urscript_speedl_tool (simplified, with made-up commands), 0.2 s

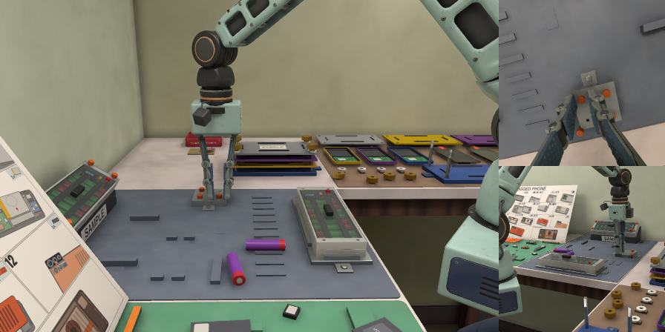R -64 289 765, 0 100 0, -100 0 -1, 20. Base. Camera 1146, 0 30 95, 100 0 0

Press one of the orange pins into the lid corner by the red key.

speedl(in_tool([0.000, 0.000, 0.003, 0.00, 0.00, 0.00]), a=5)
rq_move(217)
set_base([0.000, 0.000, 0.00])
